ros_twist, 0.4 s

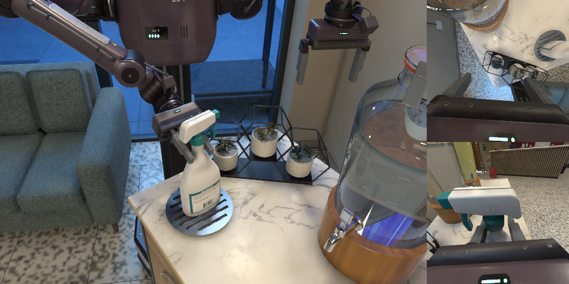R 536 58 200, 83 44 -34, 47 -88 0, 41. L 463 347 333, 0 0 -100, 0 -100 0, 110. Camera 1090 26 680, -77 9 -63, 11 99 0

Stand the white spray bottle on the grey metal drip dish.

right_twist: {linear: {x: -0.151, y: -0.083, z: 0.068}, angular: {x: -0.01, y: 0.01, z: 0.00}}
right_gripper: {position: 0.081}
left_twist: {linear: {x: -0.001, y: -0.001, z: 0.001}, angular: {x: 0.00, y: 0.00, z: 0.00}}
left_gripper: {position: 0.110}
